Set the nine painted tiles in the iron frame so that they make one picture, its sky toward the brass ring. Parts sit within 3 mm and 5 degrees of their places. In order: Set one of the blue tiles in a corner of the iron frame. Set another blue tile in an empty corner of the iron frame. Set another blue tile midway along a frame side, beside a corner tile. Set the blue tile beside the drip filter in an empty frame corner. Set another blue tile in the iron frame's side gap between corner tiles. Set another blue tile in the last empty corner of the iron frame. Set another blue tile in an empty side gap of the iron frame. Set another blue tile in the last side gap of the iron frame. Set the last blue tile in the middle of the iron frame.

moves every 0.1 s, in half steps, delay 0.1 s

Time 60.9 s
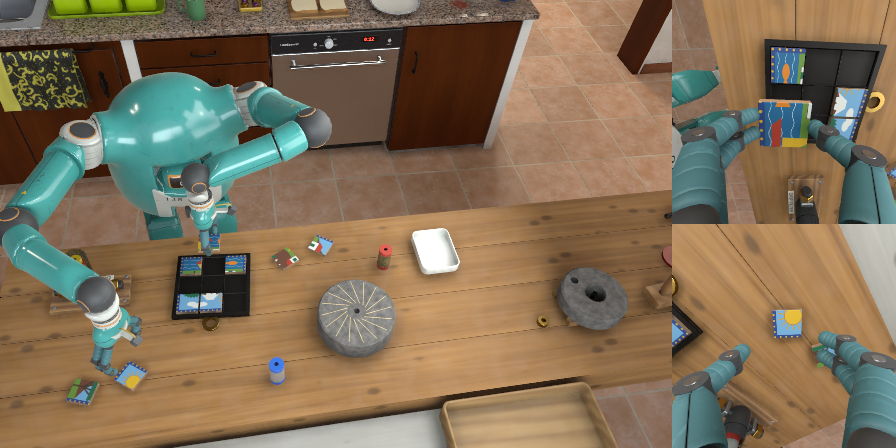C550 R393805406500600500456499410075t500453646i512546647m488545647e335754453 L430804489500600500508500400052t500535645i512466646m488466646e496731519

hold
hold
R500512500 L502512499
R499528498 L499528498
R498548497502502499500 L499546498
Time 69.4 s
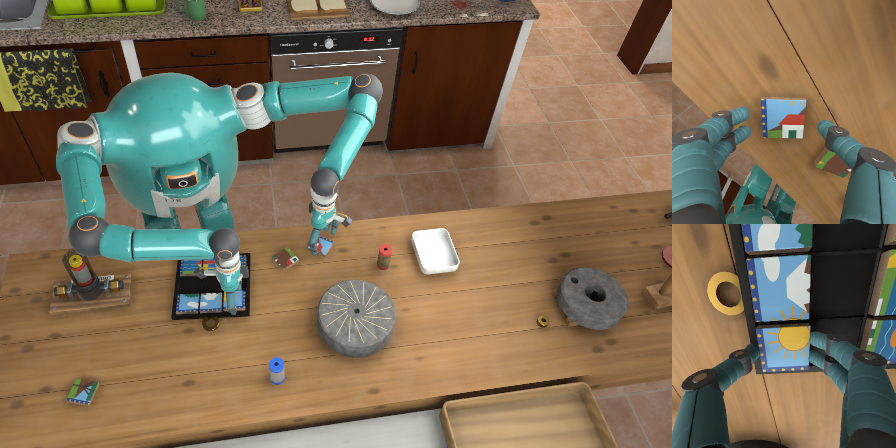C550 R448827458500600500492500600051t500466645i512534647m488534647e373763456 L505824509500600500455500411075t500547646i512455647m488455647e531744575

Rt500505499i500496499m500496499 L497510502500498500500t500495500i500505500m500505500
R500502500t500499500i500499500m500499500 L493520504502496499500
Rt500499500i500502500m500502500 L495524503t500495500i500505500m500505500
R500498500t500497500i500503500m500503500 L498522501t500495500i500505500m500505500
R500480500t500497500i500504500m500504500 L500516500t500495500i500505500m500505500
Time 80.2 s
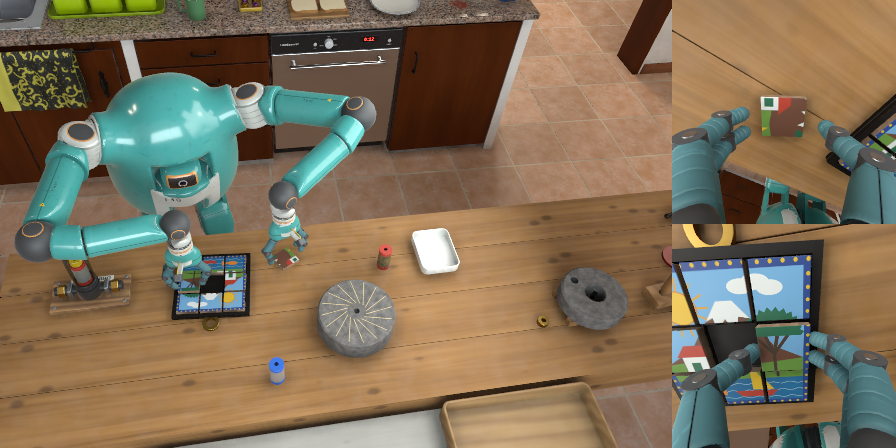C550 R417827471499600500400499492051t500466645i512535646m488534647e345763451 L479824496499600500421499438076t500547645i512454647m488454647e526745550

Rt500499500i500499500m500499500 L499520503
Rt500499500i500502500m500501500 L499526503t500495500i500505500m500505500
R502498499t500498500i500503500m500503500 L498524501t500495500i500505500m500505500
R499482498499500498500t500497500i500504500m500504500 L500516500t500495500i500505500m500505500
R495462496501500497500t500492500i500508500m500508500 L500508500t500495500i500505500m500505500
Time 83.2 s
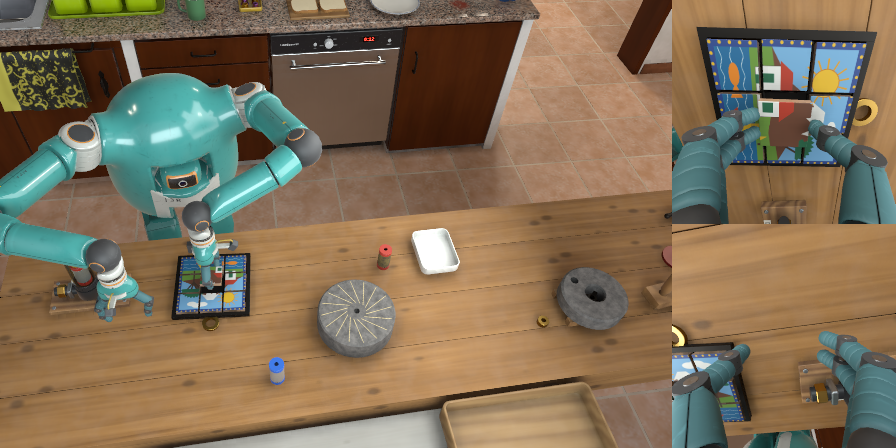C550 R387815438501600500400501492075t500453645i512546646m488546647e314754458 L431821473501600500508500400052t500535645i512466647m488467647e491741511

L500516500
L500508500
L500504500
hold
hold
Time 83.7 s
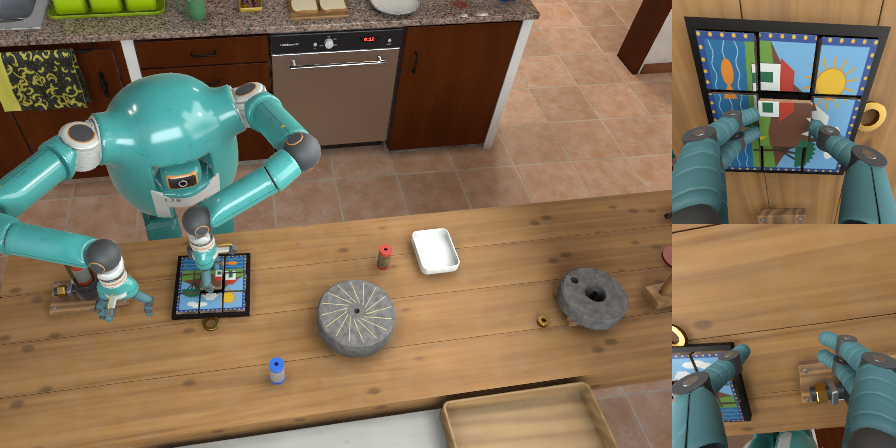C550 R387815439501600500400501492075t500453645i512546646m488546647e314754458 L431823473501600500508500400052t500535645i512466647m488467647e490743511

hold
L500502500
L500506500
L500508500
L500506500
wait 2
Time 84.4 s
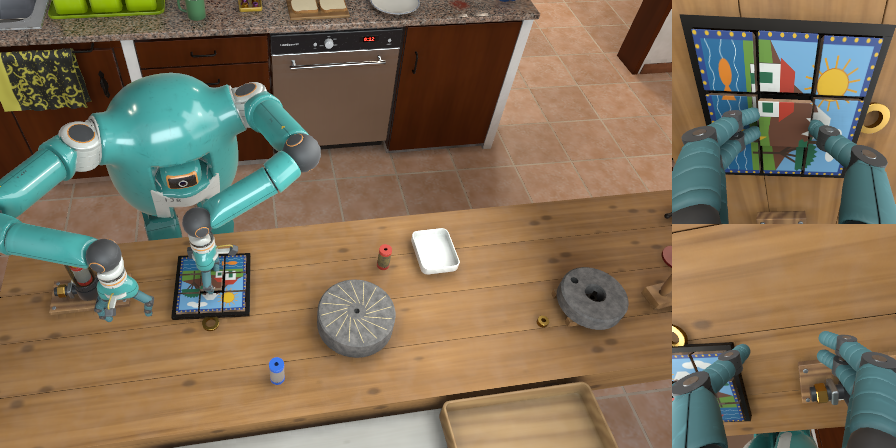C550 R387815438501600500400501492075t500453645i512546646m488546647e314754458 L431825473501600500508500400052t500535645i512466647m488467647e490744510

L500500500
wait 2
L500502500t500495499i500504499m500504499
Lt500499500i500501500m500501500
Lt500501500i500498500m500498500
Lt500502500i500497500m500497500
Lt500503500i500496500m500495500
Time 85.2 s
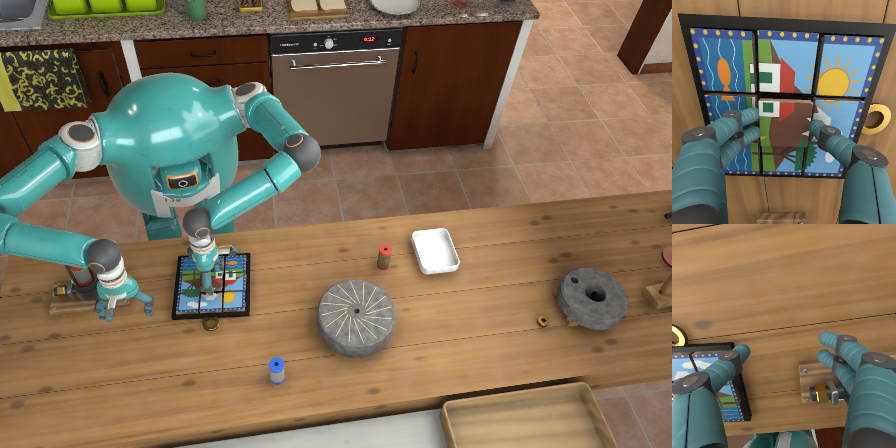C550 R387815438501600500400501492075t500453645i512546646m488546647e314754458 L431825473500600500508500400055t500537645i512465647m488465646e490744510

Lt500508500i500492500m500491500
Lt500509500i500490500m500487500
Lt500507500m500487500
Lm500490500
hold
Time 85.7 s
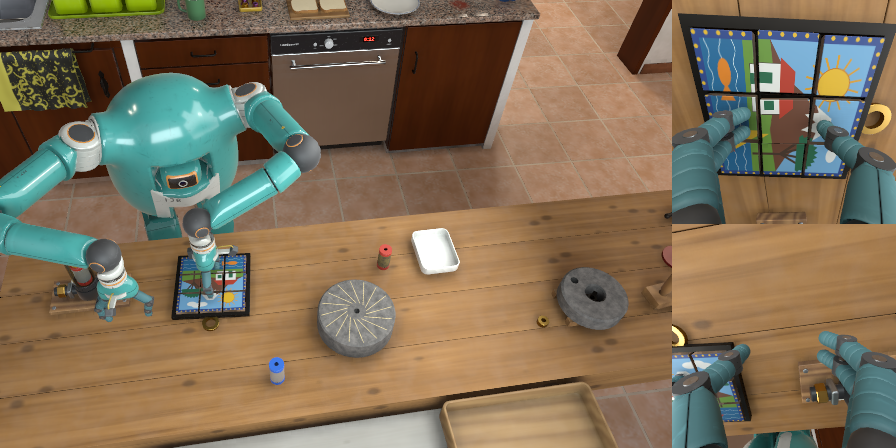C550 R387815439501600500400501492075t500453645i512546646m488546647e314755458 L431825473500600500508500400077t500546645i512454647m488451647e490744510

L500498500500498500500
L500484500m500499500
L500470500498492501500m500503500
L500474500498470501500m500505500
L500488500498448501500
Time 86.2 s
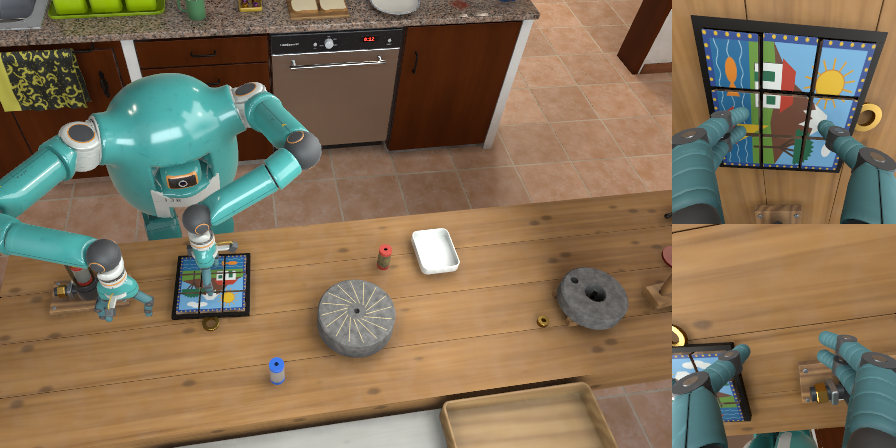C550 R387815439501600500400501492075t500453645i512546646m488546647e314754458 L431821473500600500519500402077t500547645i512454647m488451646e491741511

L500496500500434500500
L500496500500430500500e492482502
L500496500500428500500m500501500
L500496500498428501500
L500500500500428500500
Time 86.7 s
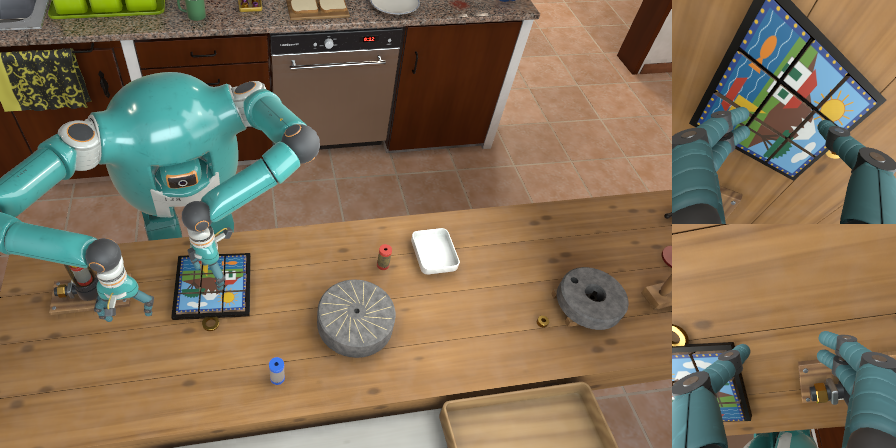C550 R387815439501600500400501492075t500453645i512546646m488546647e314754458 L431820473500600500575500433076t500547646i512454647m488454646e490737512

L501496497500428500500
L500496500500428500500
L500496500500432500500e489482501
L502496499500440500500
L501498497497452499500
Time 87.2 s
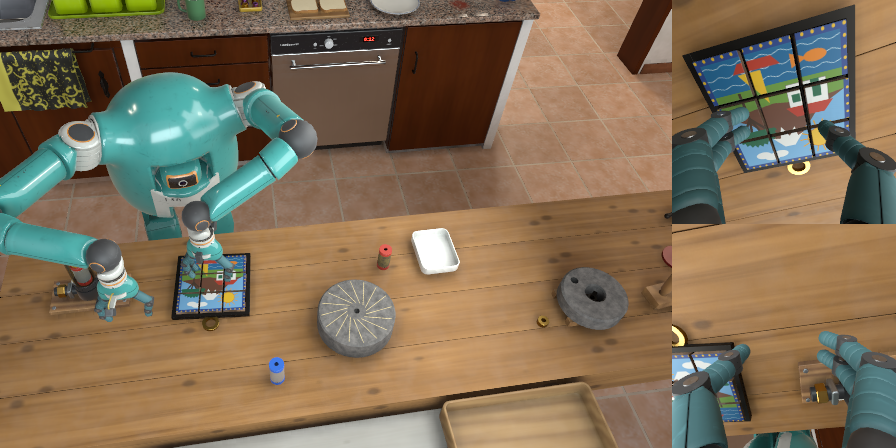C550 R387815439501600500400501492075t500453645i512546646m488546647e314754458 L431819473500600500599500486076t500547646i512454647m488454646e488734512

L502502499497466499500
L500508500500480500500
L500510500501490502500
L500510500
L502508499500500500500
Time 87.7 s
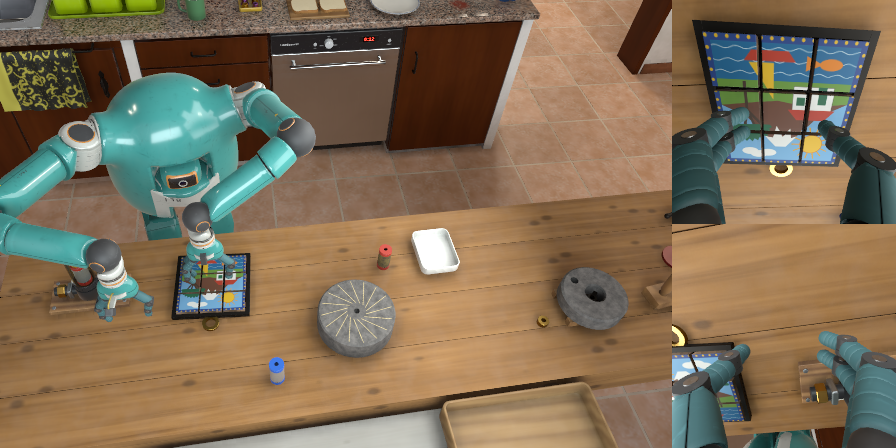C550 R387815438501600500400501492075t500453645i512546646m488546647e314754458 L431821472500600500600500509076t500547646i512454647m488454646e487733512

hold
L500502500
hold
L500500500
hold
L500496500
L500484500
L499466503
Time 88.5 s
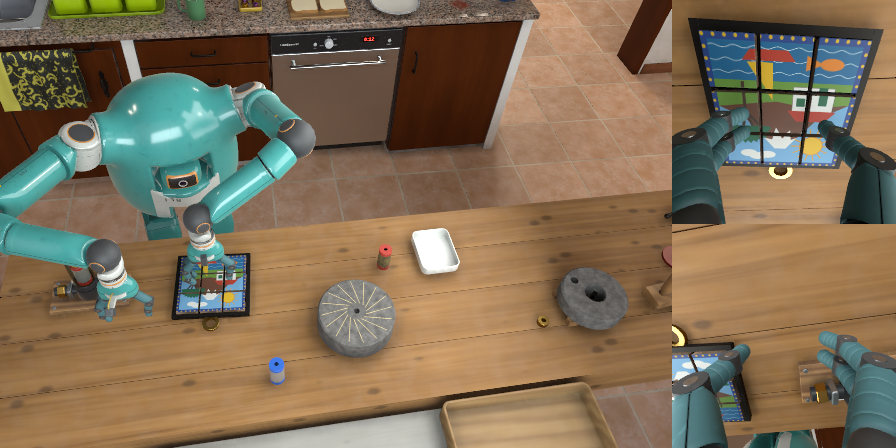C550 R387815439501600500400501492075t500453645i512546646m488546647e314754458 L432821472500600500600500509076t500547646i512454647m488454646e487733512

L493446516
L486436528
L483436535
L484446534
L489460525
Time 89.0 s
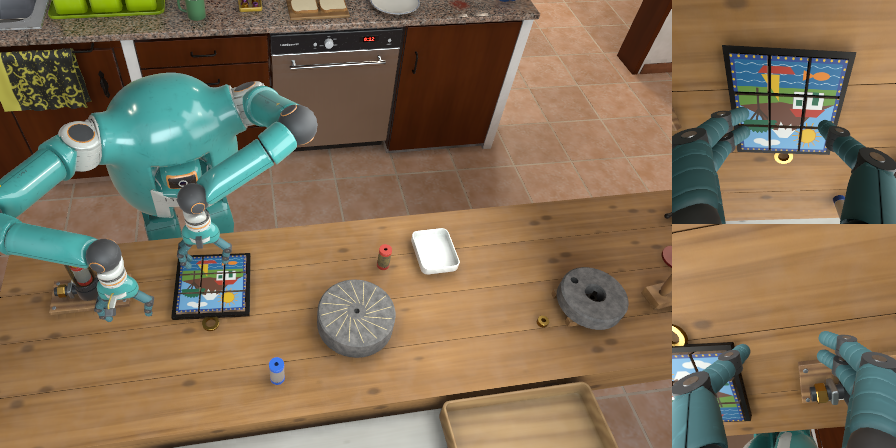C550 R387815439501600500400501492075t500453645i512546646m488546647e314754458 L429806479500600499600500509076t500547646i512454647m488454646e488724518

L494472517
L496486509
hold
L500500500502500499500
hold
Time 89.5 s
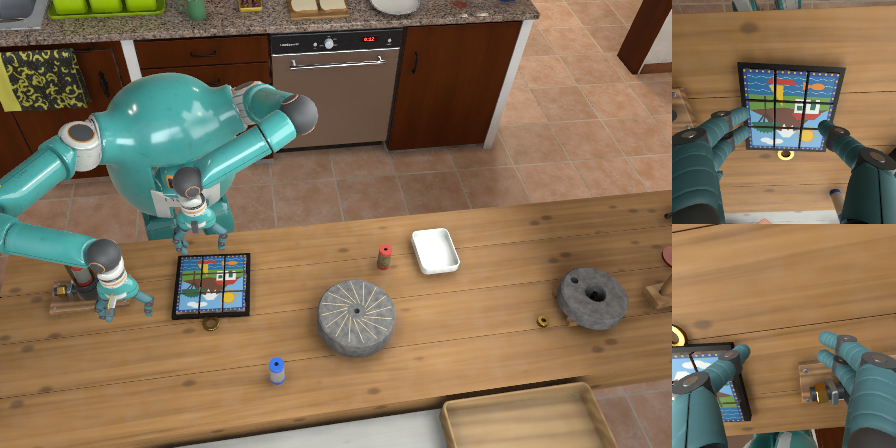C550 R387815439501600500400501492075t500453645i512546646m488546647e314754458 L427801482500600500600500509076t500547646i512454647m488454646e488722519

hold
hold
hold
hold
hold
